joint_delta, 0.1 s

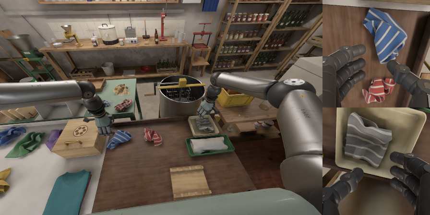R joints 90 41 -112 67 -70 6 8, 616 -391 153, 1 -5 -100, -32 95 -5, 40, tips 0 -29 144, 23 29 146, 0 29 146, -23 29 146. L joints 105 42 -124 100 -65 7 -34, 531 271 196, -1 1 -100, 100 0 -1, 32, tips 0 26 145, 23 -24 147, 0 -24 147, -23 -24 146. Torso joints 852. Base. Camera 136 -9 779, 68 -8 -73, -11 -99 0

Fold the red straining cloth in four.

R514518502564497495457499t500499501i500499500m500499500r500499500 L500500500500500500500501t500500500i500500500m500500500r500500500 B500500500
